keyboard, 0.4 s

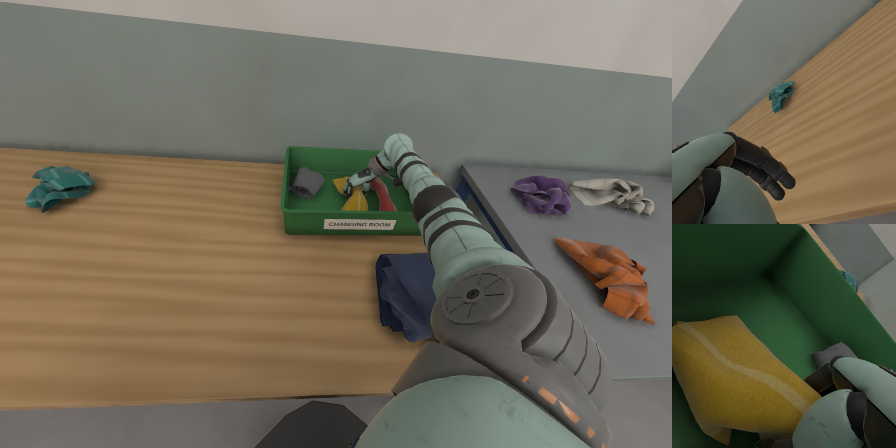R 115 529 631, 0 100 3, -100 0 -7, 11, tips 13 25 105, 17 48 106, 3 48 105. L -418 386 7, -10 99 14, 55 17 -82, 34, tips 13 -16 104, 17 -62 105, 3 -63 105. Base. Head -44 40. Camera 550, 7 72 69, 99 -10 0

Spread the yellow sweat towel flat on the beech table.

R> x11 thumb 0 6 0 index 0 -6 -1 middle 0 -6 0
